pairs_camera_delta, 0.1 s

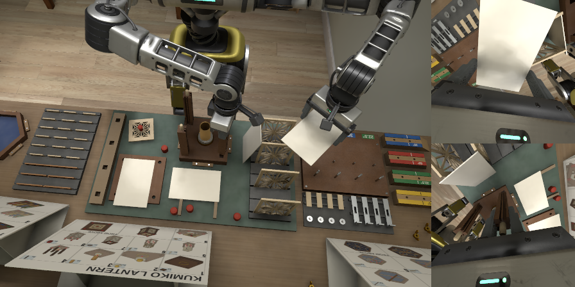R 25 -36 819, -2 45 89, -33 84 -43, 24. L 289 -44 801, -3 45 89, -69 -66 31, 103. Base. Camera 1746, 3 -45 -89

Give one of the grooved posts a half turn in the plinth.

R: position x=+0 y=+1 z=+1 rotation rx=+0.5 ry=-8.2 rz=-16.3 grip=-23 | L: position x=+0 y=+0 z=+0 grip=-11 | base forward=+0 left=+0 turn_left=+0.0
